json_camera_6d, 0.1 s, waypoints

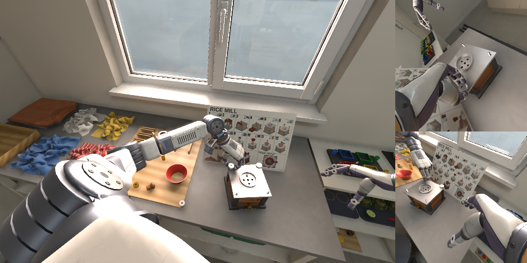R 469 191 567, -43 70 57, -17 -68 71, 96, tips 15 -12 123, 21 106 124, 4 106 125, -13 107 122, -28 104 102. L 148 150 745, -1 72 70, -94 -25 24, 18, tips 14 -30 123, 23 -63 125, 6 -63 125, -10 -43 56, -22 -41 51. Base. Camera 753, 0 -72 -69
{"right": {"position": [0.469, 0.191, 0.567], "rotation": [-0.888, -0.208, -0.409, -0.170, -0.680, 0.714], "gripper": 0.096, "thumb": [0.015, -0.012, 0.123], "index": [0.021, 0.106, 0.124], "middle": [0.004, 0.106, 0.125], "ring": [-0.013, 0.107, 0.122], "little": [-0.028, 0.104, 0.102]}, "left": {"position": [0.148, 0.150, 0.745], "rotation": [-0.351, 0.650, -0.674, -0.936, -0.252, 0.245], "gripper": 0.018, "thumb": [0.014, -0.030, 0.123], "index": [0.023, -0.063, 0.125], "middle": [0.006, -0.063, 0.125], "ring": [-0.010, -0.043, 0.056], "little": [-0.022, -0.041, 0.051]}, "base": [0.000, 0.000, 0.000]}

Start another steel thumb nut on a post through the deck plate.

{"right": {"position": [0.469, 0.191, 0.567], "rotation": [-0.890, -0.209, -0.405, -0.164, -0.682, 0.713], "gripper": 0.096, "thumb": [0.015, -0.012, 0.123], "index": [0.021, 0.106, 0.124], "middle": [0.004, 0.106, 0.125], "ring": [-0.013, 0.107, 0.122], "little": [-0.028, 0.104, 0.102]}, "left": {"position": [0.148, 0.150, 0.746], "rotation": [-0.899, 0.303, -0.316, -0.438, -0.627, 0.644], "gripper": 0.004, "thumb": [0.015, -0.044, 0.119], "index": [0.022, -0.054, 0.122], "middle": [0.006, -0.058, 0.123], "ring": [-0.010, -0.043, 0.056], "little": [-0.021, -0.041, 0.051]}, "base": [0.000, 0.000, 0.000]}
